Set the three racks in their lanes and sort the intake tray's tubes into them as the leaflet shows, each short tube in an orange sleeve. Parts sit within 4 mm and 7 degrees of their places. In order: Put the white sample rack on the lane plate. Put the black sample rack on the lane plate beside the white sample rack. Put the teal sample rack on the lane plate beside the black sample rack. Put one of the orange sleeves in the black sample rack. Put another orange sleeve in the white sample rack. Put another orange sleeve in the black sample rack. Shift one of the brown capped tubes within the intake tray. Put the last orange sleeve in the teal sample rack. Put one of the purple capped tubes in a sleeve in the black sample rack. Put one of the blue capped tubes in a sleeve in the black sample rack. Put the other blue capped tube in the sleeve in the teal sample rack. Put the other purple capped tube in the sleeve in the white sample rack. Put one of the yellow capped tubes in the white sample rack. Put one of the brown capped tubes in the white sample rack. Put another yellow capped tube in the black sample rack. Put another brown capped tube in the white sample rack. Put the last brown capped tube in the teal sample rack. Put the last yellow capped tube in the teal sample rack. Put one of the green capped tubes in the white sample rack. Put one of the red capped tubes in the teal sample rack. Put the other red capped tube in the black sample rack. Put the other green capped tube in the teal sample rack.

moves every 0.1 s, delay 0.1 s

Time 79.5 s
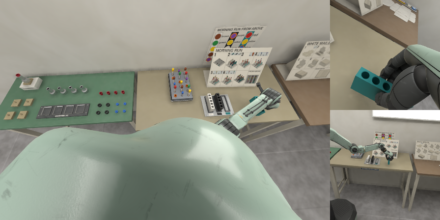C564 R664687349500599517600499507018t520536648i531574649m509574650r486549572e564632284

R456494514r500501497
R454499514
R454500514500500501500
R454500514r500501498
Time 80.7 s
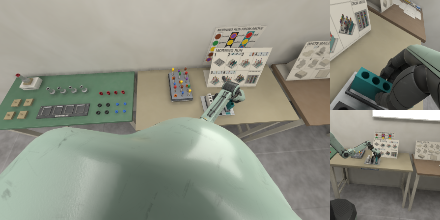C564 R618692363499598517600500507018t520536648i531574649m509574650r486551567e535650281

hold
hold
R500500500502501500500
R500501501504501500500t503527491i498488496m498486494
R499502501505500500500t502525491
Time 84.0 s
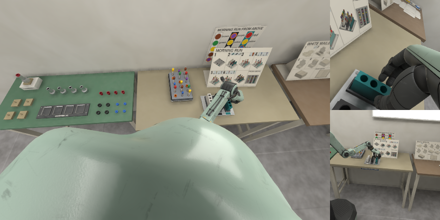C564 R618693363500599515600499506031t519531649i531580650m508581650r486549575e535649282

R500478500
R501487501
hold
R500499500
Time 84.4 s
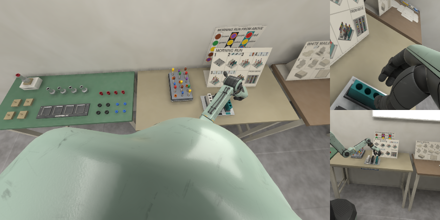C564 R618683363500599515600499506031t519531649i531580650m508581650r487548579e536648284

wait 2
Rt501499501i500503501m500499500
Rt500490502i498514503m499491495
Rt500474502i495527502m498475473
Rt500465499i491536498m499474454
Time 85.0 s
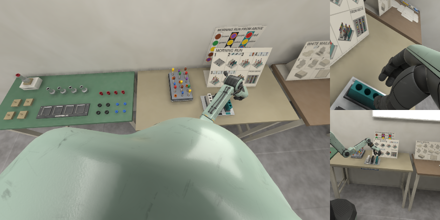C564 R618683363500599514600499506035t519528650i530585651m508579648r487548580e536648284

Rt500467497i492528496m501485452
Ri494517496m501496474
Rm501498490
Rm500499494
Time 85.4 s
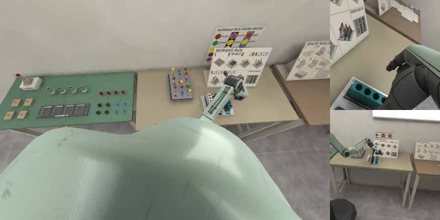C564 R618683363500599514600499506081t519488648i520624649m508553595r487548580e536648284

Rm500500495
hold
Rt501503501i500496501
R498494501t501508501i500491502
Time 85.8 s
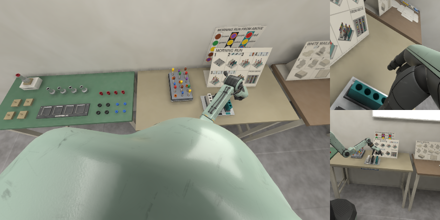C564 R618683363500599514600499506083t519487648i520625648m508552590r487548580e536648284

R494486503499498500500t500511501i499489501
R486486507499495500500t500511500i500489500
R477492512499492500500t500510500i500490500
R471497514498490500500t500510500i500490500
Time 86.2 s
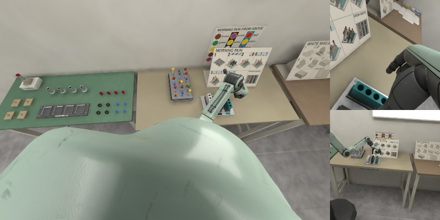C564 R614678366499599514599499511062t520500649i520611650m508552590r487548580e534648285

R469498515498488500500t500511500i500490500
R470499516499488500500t500511500i500489500
R470500515499489500500t500510500i500489500
R470500515498489500500t500510500i500489500
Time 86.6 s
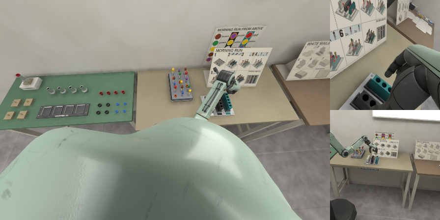C564 R602677371498599511596499526045t520512649i520599650m508552590r487548580e531650285

R470500515498489500500t500510500i500489500
R470499515499489500500t500509500i501489500
R470499515499489500500t500509500i500495500
R470499516499489500500t500509500i500495500
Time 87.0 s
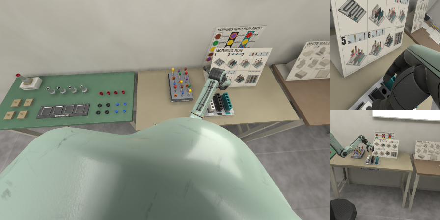C564 R587677379497600508590499544024t520525649i520584650m508552590r487548580e525651286

R470500515498489500500t500503500i500496500
R470500515498489499500i500499500
R470499515499489499500t500507498i501492498m500500499r500500499
R469499515499489500500t500502500i500499500m500501500r500500501
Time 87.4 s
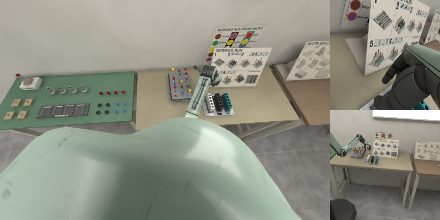C564 R574677386498600504581499559018t520530649i520581650m508552590r487548580e522651288

R469500515499489500500t500503499i500497499r500500499
R470500515499489499500t501508498i501492498m500500497r500500497
R470499515499489499500t500499500i500501500m500500501r500500501
R470499516499489499500i499504501m500500501r500500502
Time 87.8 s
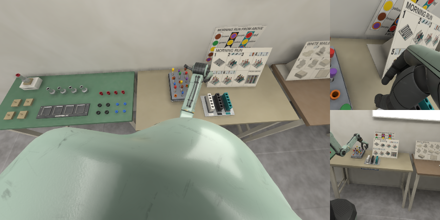C564 R562677391498600502571500570010t520536648i521576649m508553589r487548578e519650289

R470500515499489499500i499506502m500500502r500500502
R472500513499490500500
R477500511500492500500
R485499507500494500500
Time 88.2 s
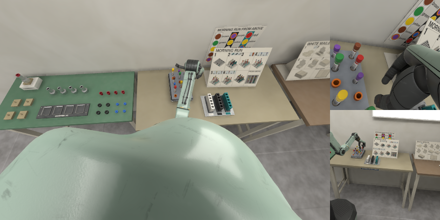C564 R547677399500600500558500582014t520533648i520580650m508553590r487548580e515649293

hold
hold
R501500500
hold
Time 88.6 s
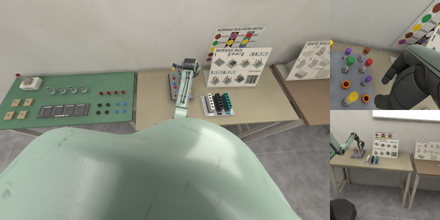C564 R545677400500600500555500584015t520533648i521580650m508553590r487548580e515649293

R500502500
R500511500
R500522500
R500532500
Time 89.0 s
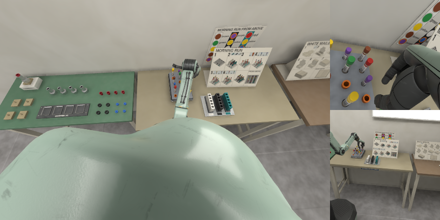C564 R545680400500600500555500584015t520533648i521580650m508553590r487548580e515649292

R499536500
R499531500
R499523500
R500516500
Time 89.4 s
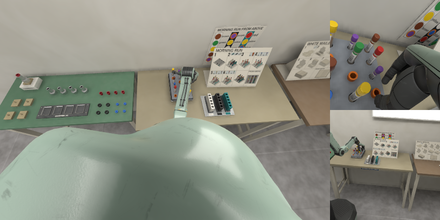C564 R545694400500600499555501584015t520533648i521580650m508553590r487548580e514651289

R500512499
hold
hold
hold
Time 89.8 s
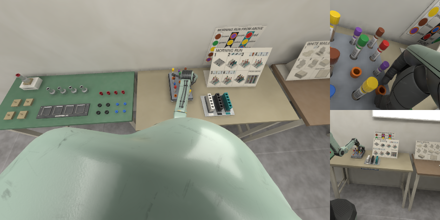C564 R545698400500600500555500584014t520533648i521580650m508553590r487548580e514651289

R500502500t500501501i500497500
Rt500504501i500494500
Rt500505500
Rt500506500i501493500
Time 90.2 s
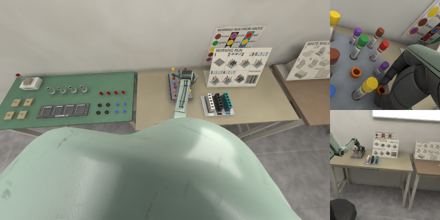C564 R545698400500600501555500584010t520536649i521576651m508552590r487548580e514651289

Rt500503500i501493500
Rt500501500i501492500
Rt500503499i501496499
Rt500507498i501493497m500500499r500500499
